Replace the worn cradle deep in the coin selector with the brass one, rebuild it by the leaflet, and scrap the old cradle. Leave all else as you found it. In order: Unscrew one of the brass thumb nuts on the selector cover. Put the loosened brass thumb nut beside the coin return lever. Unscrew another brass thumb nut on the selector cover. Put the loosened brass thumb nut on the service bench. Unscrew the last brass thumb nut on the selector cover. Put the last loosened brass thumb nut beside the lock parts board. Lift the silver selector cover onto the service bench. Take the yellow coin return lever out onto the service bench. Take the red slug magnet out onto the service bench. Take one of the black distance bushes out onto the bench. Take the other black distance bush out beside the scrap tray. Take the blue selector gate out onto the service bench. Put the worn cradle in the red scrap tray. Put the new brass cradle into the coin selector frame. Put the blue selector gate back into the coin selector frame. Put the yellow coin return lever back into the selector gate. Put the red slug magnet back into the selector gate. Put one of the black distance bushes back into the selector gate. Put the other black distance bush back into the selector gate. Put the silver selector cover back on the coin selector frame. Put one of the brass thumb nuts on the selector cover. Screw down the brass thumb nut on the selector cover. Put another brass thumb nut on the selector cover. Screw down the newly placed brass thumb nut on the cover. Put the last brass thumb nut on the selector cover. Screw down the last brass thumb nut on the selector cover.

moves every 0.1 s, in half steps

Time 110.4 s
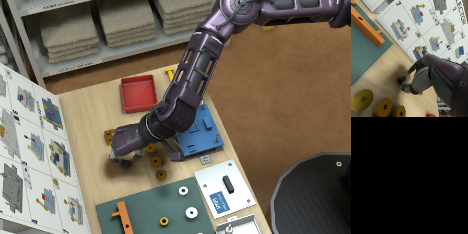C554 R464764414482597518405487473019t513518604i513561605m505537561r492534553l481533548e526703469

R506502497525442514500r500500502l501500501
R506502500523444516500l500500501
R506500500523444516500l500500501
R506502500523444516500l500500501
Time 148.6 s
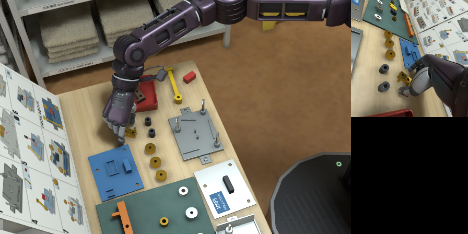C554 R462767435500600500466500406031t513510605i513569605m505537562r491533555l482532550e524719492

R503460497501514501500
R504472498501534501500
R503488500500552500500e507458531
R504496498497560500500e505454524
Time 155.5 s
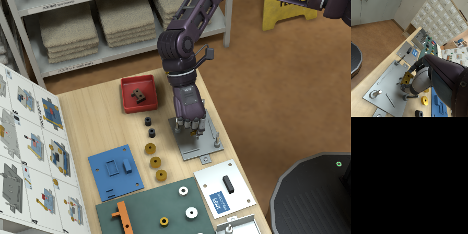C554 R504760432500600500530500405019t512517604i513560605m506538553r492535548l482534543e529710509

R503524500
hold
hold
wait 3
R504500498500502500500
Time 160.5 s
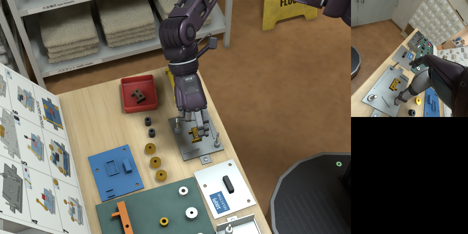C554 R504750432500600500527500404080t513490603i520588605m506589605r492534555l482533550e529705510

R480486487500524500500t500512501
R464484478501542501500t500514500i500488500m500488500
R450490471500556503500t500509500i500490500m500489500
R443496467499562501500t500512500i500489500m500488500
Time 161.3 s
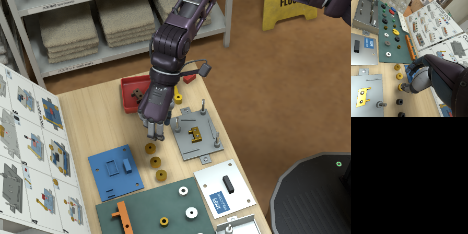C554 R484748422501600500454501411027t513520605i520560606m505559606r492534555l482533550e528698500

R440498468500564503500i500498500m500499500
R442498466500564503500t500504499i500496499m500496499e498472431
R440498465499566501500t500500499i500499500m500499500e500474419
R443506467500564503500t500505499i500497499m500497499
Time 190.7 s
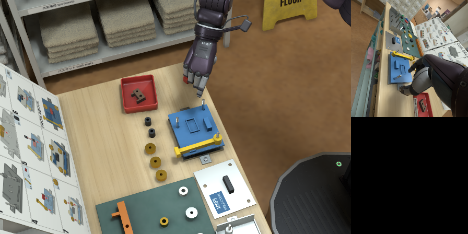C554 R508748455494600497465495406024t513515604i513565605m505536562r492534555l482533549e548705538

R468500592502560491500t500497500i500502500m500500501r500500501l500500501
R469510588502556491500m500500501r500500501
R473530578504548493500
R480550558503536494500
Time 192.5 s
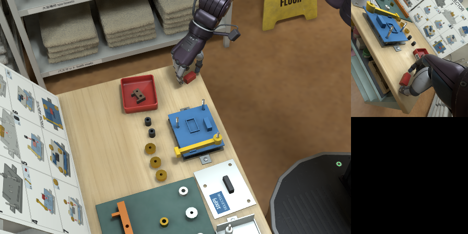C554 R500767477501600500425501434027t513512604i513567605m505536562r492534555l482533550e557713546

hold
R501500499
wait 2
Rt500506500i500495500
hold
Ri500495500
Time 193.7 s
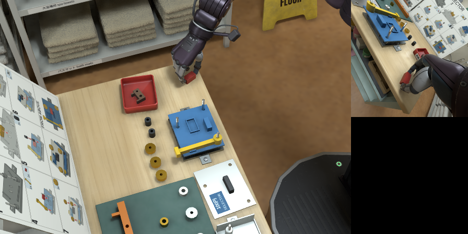C554 R500768477501600500425501434017t513518605i513560605m505536562r492534555l482533550e557713546

Rt501512497i502488497m500500497
Rt501512497r500500497
R501482499t501512497i501488497m500500497l501500498e504492501
R501454499r500500498e506484503
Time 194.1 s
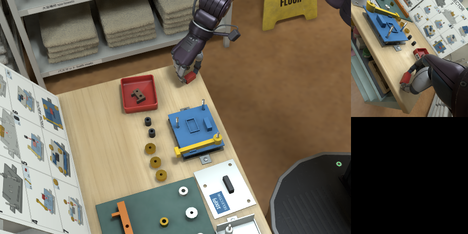C554 R500767478501600500425501434016t513519604i513559605m505536559r492534553l483533548e557713546

R503424494500498500500m500500497r500500498l500500498
R501408487500492500500r500500498l500500498
R501416469500476500500
R503440443500456500500m500500498r500500498l500500498
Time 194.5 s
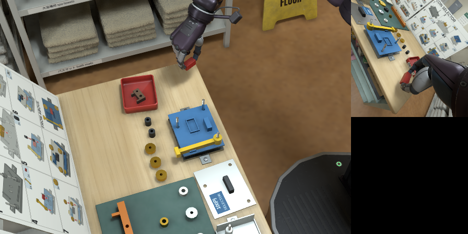C554 R500753476500600500428500431016t513520604i513559605m505536556r492534551l482533546e556709545

R505468423501440499500
R503488416501434499500
R503498416500432500500t500512498m500501498r500501498l500501499
R504500418499434501500
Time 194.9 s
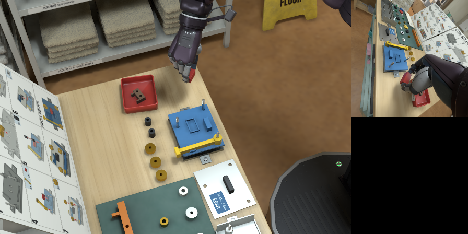C554 R501747460501600501466501406016t513519604i513559605m505537554r492534549l482533544e545704535

R504500418499434501500e444490428
R504500418500434500500e447492422
R505504420500436500500t501512497r499501499l500501499
R505512426500440500500
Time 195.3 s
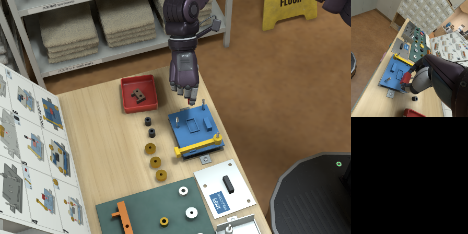C554 R501747444501600501511501401016t512519604i513559605m505537553r492535547l482534543e534703519

R504528445499456501500
R503550470499476501500
R502554491
R503542500
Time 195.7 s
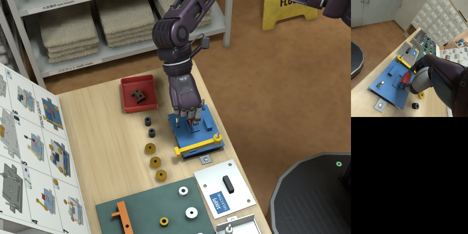C554 R501755436501600500531500405016t512520604i513559605m505537553r491535547l482535543e529708511

R503522500
hold
R503502500
hold
hold
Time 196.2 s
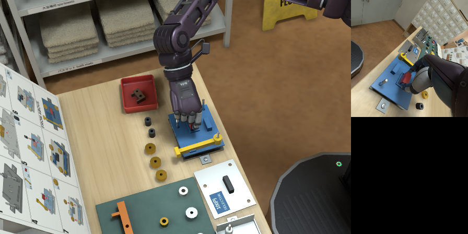C554 R502759436500600500531500405016t512520604i513559605m505537553r491535547l482535543e529710511

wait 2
R506502500
R506506500
R503508500e500498500
R501508499
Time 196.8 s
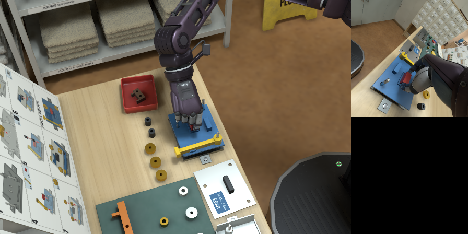C554 R502760437500600500531500405016t512520604i513559605m505537553r491535547l482535543e529710511

R501508499
hold
R503502500
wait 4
R503500500
hold
hold
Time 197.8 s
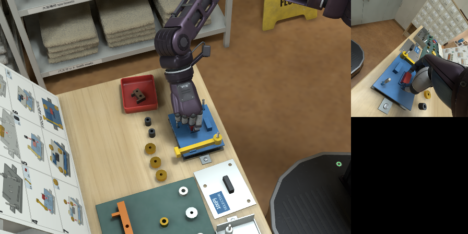C554 R502761437500600500531500405016t512519604i512560605m505537553r491535547l482535543e529710511

R503502500t500506499i501494499
Rt501500500i500499500
Rt500498500i500502500
Rt500496500i500504500
Rt500493500i500506500m500499502r500500501l500500501
Ri500507500m500500505r500499505l500498504
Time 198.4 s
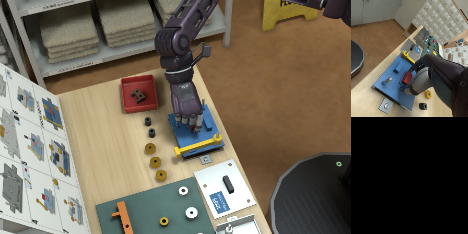C554 R502762437500600500531500405024t512514604i512565605m505537554r491535547l481535543e530710512

Ri500504500m500500505r500499504l500499503
Ri500501500m500500505l501498503
R501484499m500500504r500500502l501500504
R501462499m500500504l501500503
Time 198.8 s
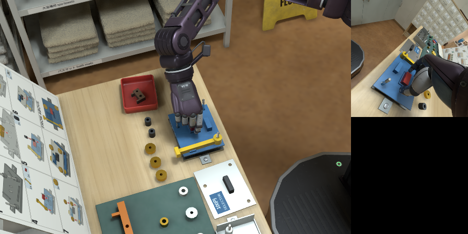C554 R502760437500600500531500405028t512511604i512567605m505537560r491534552l482533548e530710512

R501442499500502500500r500500502
R500434500500504500500r500500502l500500501
R487444502500518500500l500500501e506470505
R468466506501538499500r500500502e509474511
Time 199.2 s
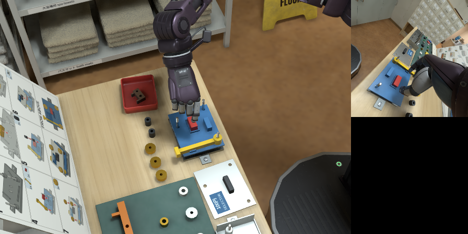C554 R500749437500600500523500403028t512511604i512567605m505537562r491534554l482533550e530705512

R452488511501554499500e509482514
R445496513500562500500e508486512
R444498511500564503500
R447498508500564503500
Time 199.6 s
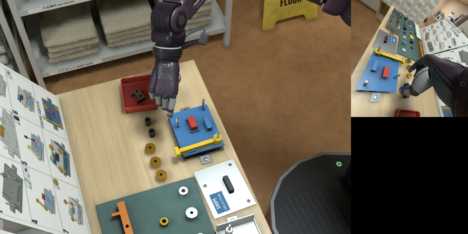C554 R489748440501600501481501402028t512511604i512567605m505537562r491534555l482533550e532702514

R448498510500562500500
R447498511500562500500
R448512510501560501500e499480489
R452532508500556503500e496484483
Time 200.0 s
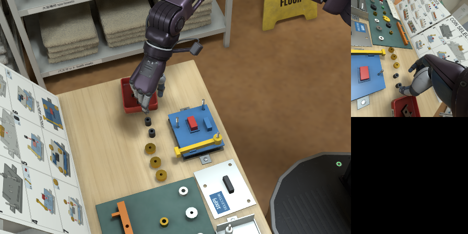C554 R478749442501600500443501418028t512511604i512567605m505537562r491534555l482533550e532698513

R465552506500542503500
R483566504500522500500
R496560502500508500500
R503544500
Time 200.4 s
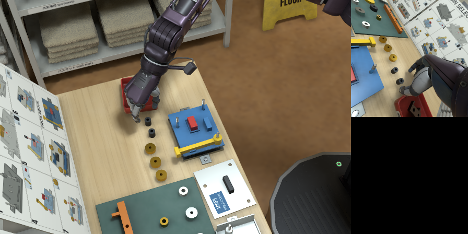C554 R474761443502600500431501427028t512511604i512567605m505537562r491534555l482533550e530701510

R504520498
R503506497
hold
hold
hold
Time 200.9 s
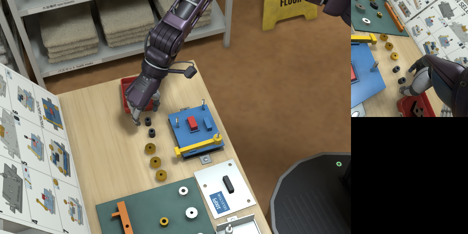C554 R474763443501600500431501427028t512511604i512567605m505537562r491534555l482533550e530702510

hold
Rt500505500i500495500
hold
Rt500505500i500495500
Rt500504500i500495500
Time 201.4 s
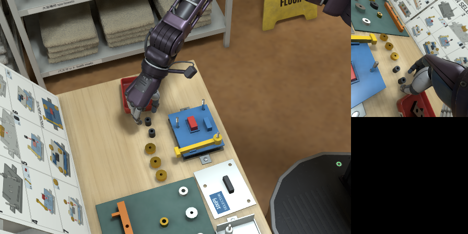C554 R474763443501600500431501427021t512516604i512562605m505537562r491534555l482533550e530702510

Rt501500500i500499500
Rt501505499i501495499m500500499
Rt500502500i500498500m500499500
Rt500503500i500496500
Rt500507499i501493499m500500498r500500498l500500498
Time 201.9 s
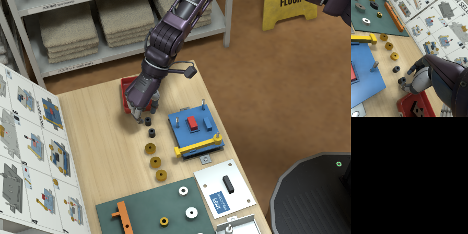C554 R474763443501600500431501427015t513520604i513558605m505536562r491534555l482533550e530702510

Rt500502500i500499500m500501500r500499500l501500500
R503508500t499498501i499503501r500500501l500500501
R503524500i499505501
R503530500t500497500m500500501
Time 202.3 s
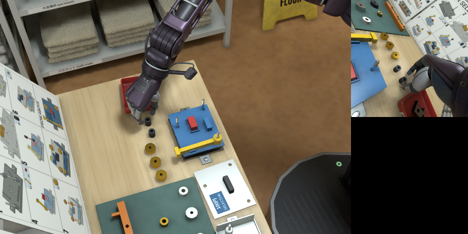C554 R474764443501600500431501427014t513521605i513558605m505537562r492534555l482533550e530703510

R503524500
R503512500
hold
hold
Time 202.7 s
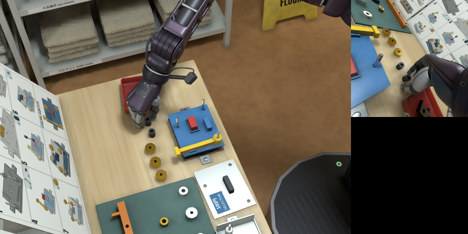C554 R475768443501600500431501427016t513519604i513559605m505537562r491534556l482533550e530704510

R503500497
hold
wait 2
Rt500505500i500495500
hold
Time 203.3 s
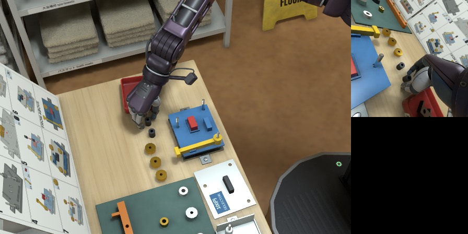C554 R475769443501600500431501427013t513521604i513557606m505537562r491534556l482533550e529704510

Ri500494500
Rt500503500i501494500
Rt500503500i501494500
Rt500503500i501494500
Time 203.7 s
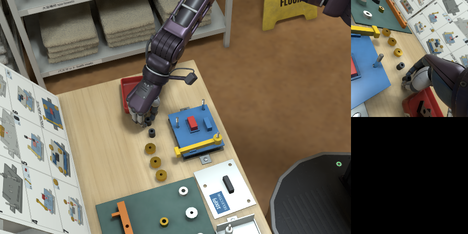C554 R475769443501600500431501427006t513525604i513551606m505537562r491534556l482533550e529704510

Rt500502500i500497500
Rt500504499i500495498r500500499l501500499
Rt500508497i501491496m500500498r500500498l501500498
Rt501512496i502488495m500500497r500500497
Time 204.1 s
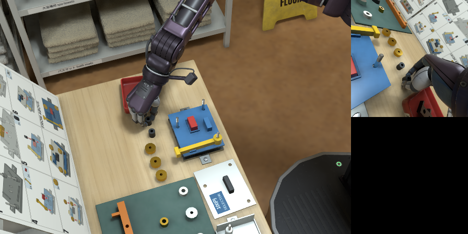C554 R475769443501600500431501427005t513525604i513548605m505537561r492534554l482533549e529704510

R503482500i502489496l500500498
R503454500t501512497m500500497r500500498l500500498
R504426498500498500500r500500498e510462507
R511410497500494500500m500500497r500500498l501500498e512458508
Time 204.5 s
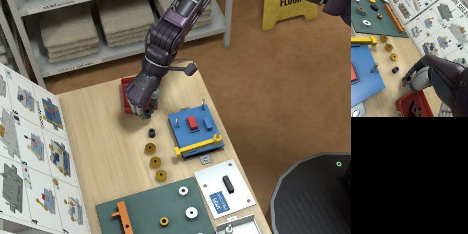C554 R475759443501600500432501427004t513526604i514549605m505537558r492534552l482533547e530701511

R533416487501482501500
R563436476501462501500m500500497r500500498l500500498
R579464469500450500500
R581490471500450500500
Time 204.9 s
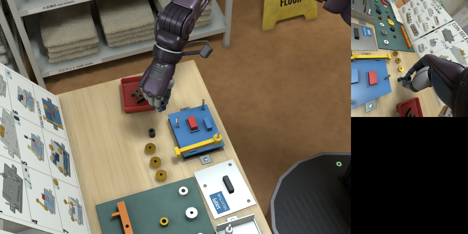C554 R486748438500600500453500412004t513526604i514549605m506537555r492534550l482533545e533696514

R561510477500462500500m500500498r500501498l500501498
R535520486500478497500
R514518494500492497500
hold
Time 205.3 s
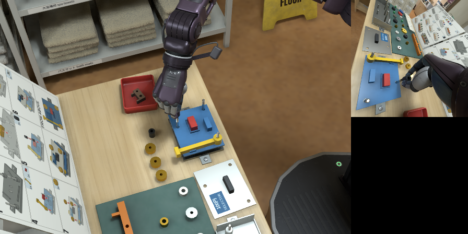C554 R493751436501600501465501406004t513526604i514549605m506537553r492535548l482534543e533699514

Rm500501499r500501499l500501500
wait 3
R503502497
R504504496
R504508493
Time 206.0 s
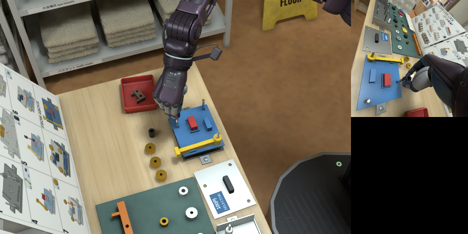C554 R493752436501600500465501406005t513526604i514549605m506538553r492535547l482535543e532699514

R503510494
R503510497
R503510500
R503510500
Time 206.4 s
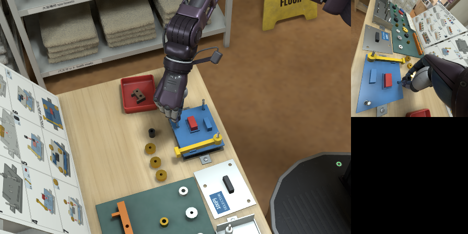C554 R493754435501600500465501406005t513526604i514549605m506538553r492535547l482535543e532700514

R501512499
R503510497
R503510497
R504510498e500500500
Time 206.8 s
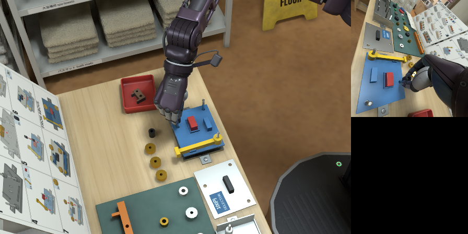C554 R493756435501600501465501406005t513526604i514549605m506538553r492535547l482535543e532701514

R503510500e500500500
R501510499
R501512499
R501510499
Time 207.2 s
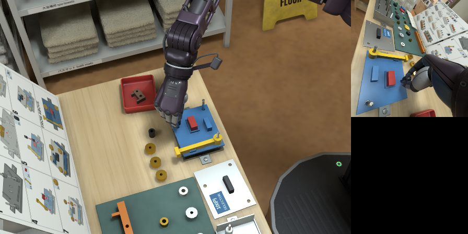C554 R493759435501600501465501406005t513526604i514549605m506538553r492535547l482535543e531702513

R503510500
R503510500
R503512500
R501512499
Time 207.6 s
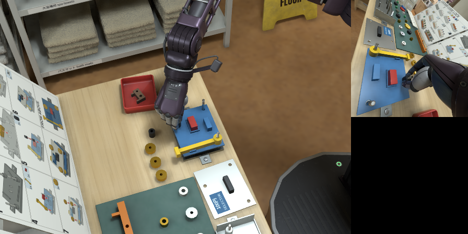C554 R493761435501600501465501406005t513526604i514549605m506538553r492535547l482535543e531703513

R501510499
R503506497
hold
R503502500
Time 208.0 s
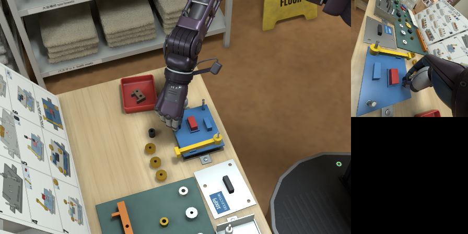C554 R493762435501600500465501406005t513526604i514549605m506538553r492535547l482535543e531703513

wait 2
Rt501509497i501492497r500501500
Rt500503499i500497499r500501500
Rt500499500i500501500r500499500
Rt500497500i500503500r500499500
Rt500495500i500505500
Rt500493500i499510500m500498503r500500503l501498502
Rt500495500i499512500m500497505r500499503l500499502
